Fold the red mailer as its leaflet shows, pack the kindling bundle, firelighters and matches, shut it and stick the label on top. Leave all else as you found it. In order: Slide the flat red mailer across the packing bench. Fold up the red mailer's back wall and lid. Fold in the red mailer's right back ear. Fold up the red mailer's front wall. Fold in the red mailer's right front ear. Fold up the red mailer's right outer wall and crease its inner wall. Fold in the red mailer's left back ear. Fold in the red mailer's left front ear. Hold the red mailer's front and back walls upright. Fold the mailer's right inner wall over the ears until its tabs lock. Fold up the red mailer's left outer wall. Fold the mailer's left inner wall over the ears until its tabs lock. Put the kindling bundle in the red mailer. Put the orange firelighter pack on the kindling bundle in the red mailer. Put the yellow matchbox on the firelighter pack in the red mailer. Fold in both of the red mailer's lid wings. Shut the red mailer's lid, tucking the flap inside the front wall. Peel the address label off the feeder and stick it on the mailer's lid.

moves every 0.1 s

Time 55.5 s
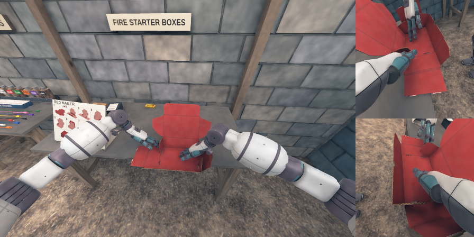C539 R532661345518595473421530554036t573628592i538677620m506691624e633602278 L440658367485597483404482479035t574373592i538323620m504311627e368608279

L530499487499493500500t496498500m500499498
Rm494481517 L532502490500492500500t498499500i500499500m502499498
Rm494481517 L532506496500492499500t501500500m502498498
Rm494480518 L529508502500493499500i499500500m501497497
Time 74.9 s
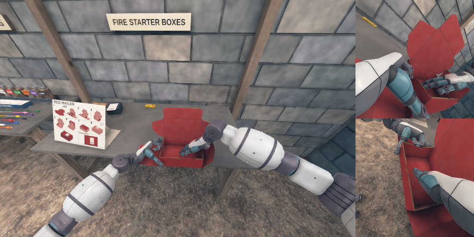C539 R531658350519594471424533557032t573628592i538677620m502683632e630601283 L480656363597524495493508401116t526532645i530448579m505343649e380640236

R493480498493497495500m507492508 L503505501501498500500
R503468494497498499500m506494505 L502505501502499500500m501499499
R515458491503499505500m500507494 L501505499t497495502m501498499
R525456486507499510500m497510491 L501505498501499501500t496494503m501498499
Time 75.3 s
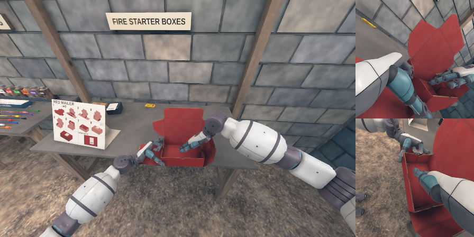C539 R532645348519594471423533555028t573628592i538677620m510677639e632596283 L481657363597524497494511401114t529529646i530448579m506340647e383642234

R538462485511498514500m497511490e549481451 L500504499501499501500t495494503
R552473487514496517500m498507492e556478433 L500503499t496494503m499503502
R560484490515494519500m499504495 Lt495493503m498507503
R560492493516493521500 Lm498510505
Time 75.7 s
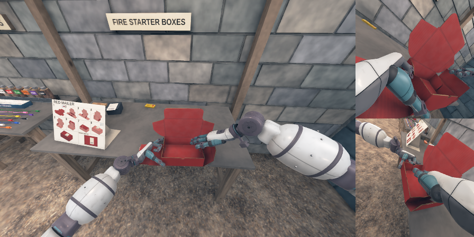C539 R550633344497599490416503553034t573628592i538677620m507689627e654588258 L481658363597525498495512401112t526526647i530448579m506339646e383643234

R552500498516492522500
R540508504515491521500 Lt496493502m500504502
R531513508514491520500 L500503500500500499500t495493503m501505503
R526516511514491520500 Lt494493502m502507504
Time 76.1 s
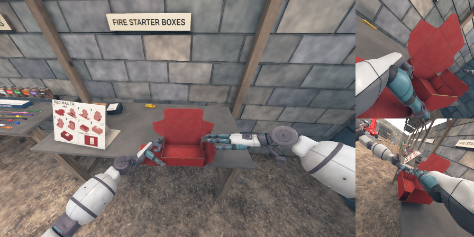C539 R566634345467594509414466538035t573628592i538677620m506689626e662586236 L481658363597525498495512401111t525525648i530448579m506339647e384643234

R523516510513491519500 Lm501510505
R514511506508495512500 Lt494491503m501512506
Lt494491503m500514507
hold
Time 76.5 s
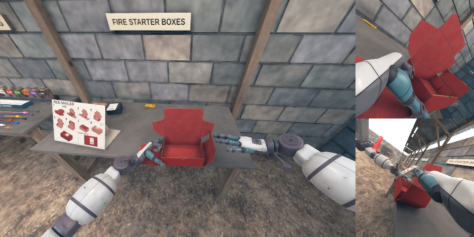C539 R572637348449584517420446525035t573628592i538677620m506689626e659596232 L481658363597525498495512401111t524526647i530448579m507341648e383643233

Lm499501500
Lm498503501
Lm498505502
R501501500 Lm498511505
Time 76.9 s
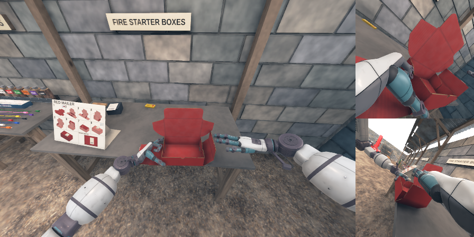C539 R572637348449585517419447526035t573628592i538677620m506689626e659595232 L481658363597524498495512401109t523522649i530448579m506337645e384643233

Lm499515507
Lm499516507
Lm500515507
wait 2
Rt505497502i499497503m500499501
Rt522476515i497487514m500491509
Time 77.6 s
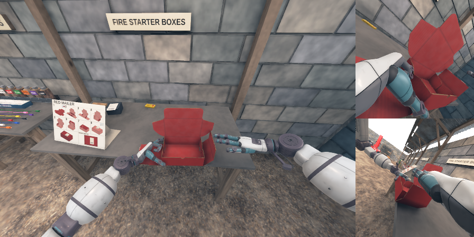C539 R572637348449585517419447526035t574627592i538677620m506689626e659595232 L481658363597524498495512401108t524522649i530448579m505339646e384643233

Rt525441537i495474523m500471521
Rt498408554i494463527m499459524
Rt446390549i495465521m499461517
Rt432413527m500472509
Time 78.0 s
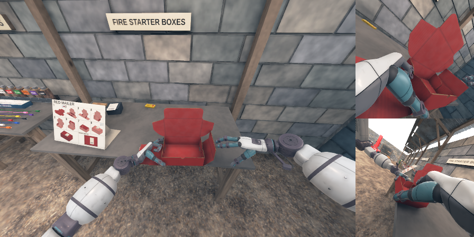C539 R572637348449585517419447526097t566523653i531636651m506645652e659595232 L481658363597524498495512401108t524522649i530448579m505339646e384643233

Rt443449506m500482503
Rt473477496m500489501
Rt487495498i500496501m500494500
R499505506500498501500t494503500i500493501m500494500
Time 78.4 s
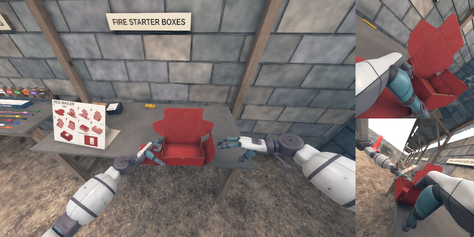C539 R572637348449585517419447526119t525489653i530630654m506631654e659595232 L481658363597524498495512401108t524522649i530448579m505339646e384643233

R497512516500495502500t497508501i500490501m500492501
R494516518500494502500t499510500i500490500m500490500
R491514511501496502500t500511500i500490500m500489500
R487508504501498502500t500510500i500490500m500489500e493507508
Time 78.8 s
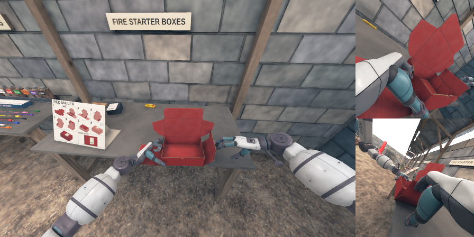C539 R569643353445583513420444520094t522502653i530615654m506618654e653603239 L481658363597524498495512401108t524523649i530448579m506340646e384643233

R481502501500498501500t500510500i500490500m500489500
R478498503500498501500t500511500i500489500m500489500
R476499503500498501500t500511500i500489500m500489500
R477500503501498501500t500510500i500489500m500489500
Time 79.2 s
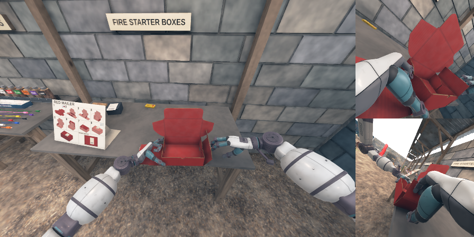C539 R559643355443582512420442517067t522515653i530601654m506604654e651606243 L481658363597524498495512401108t524523649i530448579m505340646e384643233

R477501502501497501500t500509500i500495500m500489500
R477502502500497502500t500507500i500495500m500495500
R477502503500497502500t500502500i500497500m500495500e490509512
R477505503500496502500t500502500m500497500e489509513
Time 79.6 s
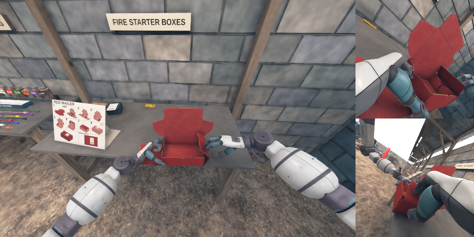C539 R550643355441580510421440513053t522522653i530594654m506596654e646610247 L481658363597524498495512401108t524523649i530448579m505339646e384643233

R478507503501496502500t500504500i500497500e488510513
R481508503501497501500t501511498i500493499m500496499
R484507502500497501500t501514498i500491499m500494499
R487505502500497499500t500497500i500503501m500500501
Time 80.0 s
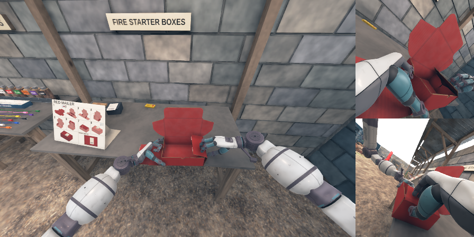C539 R543645356439579507422438509038t522531652i530587653m506591654e641614252 L481658363597525498495512401108t524523649i530448579m505339646e384643233

R488506502500497497500t499492501i500507501m500502501
R489506503500497496500i500510501
R489508502499497496500i500504500
R489509503498497488500i500500501m500501500
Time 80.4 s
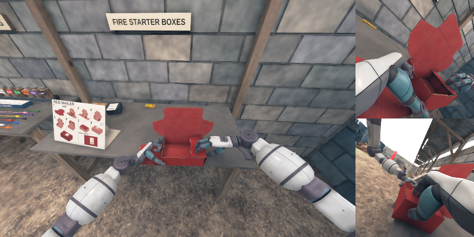C539 R538648356442581504419442505050t521523653i530595655m506593654e638614256 L481658363597524498495512401108t524523649i530448579m505339646e384643233

R487511504498497476500i500498500
R488511505498497469500e502466538
R490510503498497469500
R493509501499498473500
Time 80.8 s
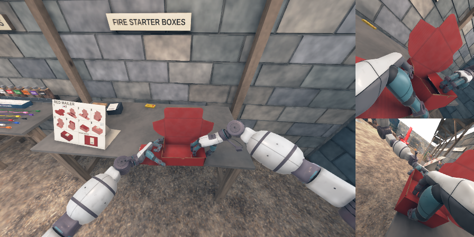C539 R535653358482598500402482502051t521522653i530593655m506595654e638603270 L481658363597524498495512401109t524523649i530448579m505339646e384643234

R495510499500498479500m500498500
R498507500500498486500
R500504501
hold
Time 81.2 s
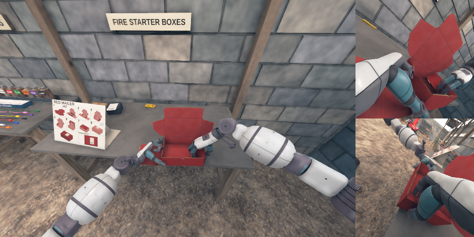C539 R535656357498600500400498500050t521522653i530593655m506594654e636599277 L481658363597524498495512401109t524523649i530448579m505339646e384643234

hold
hold
R500503500500500499500t500504500m499500500
R500506499500499498500t500505500m499500500
